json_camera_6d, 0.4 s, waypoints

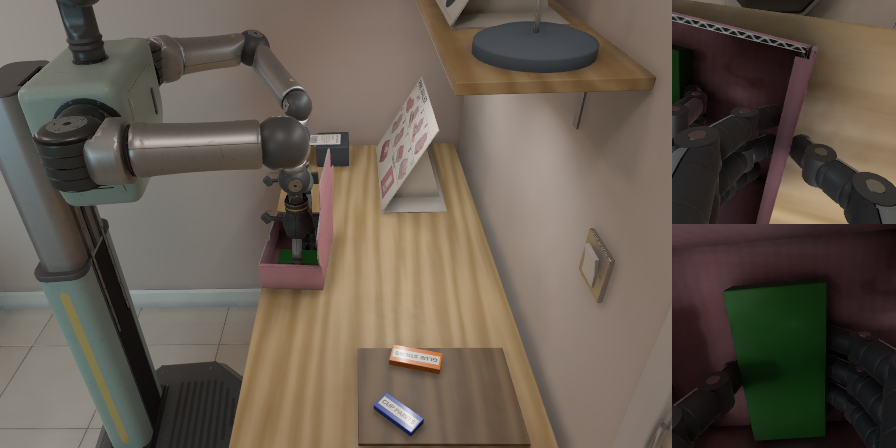R -90 86 1433, 4 83 55, 11 -55 83, 53, tips 0 -36 145, 23 34 147, 0 35 147, -23 35 147. L -96 -17 1522, 4 91 42, -3 -42 91, 5, tips 0 12 145, 23 -9 147, 0 -11 147, -23 -24 146. Base. Camera 903, -4 -82 -57
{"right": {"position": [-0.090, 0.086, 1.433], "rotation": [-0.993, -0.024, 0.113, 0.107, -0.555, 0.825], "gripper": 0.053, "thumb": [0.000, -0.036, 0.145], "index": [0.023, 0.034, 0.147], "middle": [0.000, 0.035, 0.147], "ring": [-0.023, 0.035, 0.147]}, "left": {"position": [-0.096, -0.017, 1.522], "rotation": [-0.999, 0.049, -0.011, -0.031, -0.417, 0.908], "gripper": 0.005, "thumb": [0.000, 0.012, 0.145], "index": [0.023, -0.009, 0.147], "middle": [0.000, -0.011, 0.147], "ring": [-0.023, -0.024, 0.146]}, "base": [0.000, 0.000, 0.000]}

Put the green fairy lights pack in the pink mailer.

{"right": {"position": [-0.080, 0.086, 1.431], "rotation": [-0.994, -0.020, 0.110, 0.103, -0.552, 0.828], "gripper": 0.038, "thumb": [0.000, -0.028, 0.143], "index": [0.023, 0.030, 0.146], "middle": [0.000, 0.030, 0.146], "ring": [-0.023, 0.031, 0.146]}, "left": {"position": [-0.096, -0.017, 1.522], "rotation": [-0.999, 0.049, -0.012, -0.031, -0.417, 0.908], "gripper": 0.000, "thumb": [0.000, 0.005, 0.142], "index": [0.023, -0.007, 0.147], "middle": [0.000, -0.002, 0.143], "ring": [-0.023, -0.024, 0.146]}, "base": [0.000, 0.000, 0.000]}
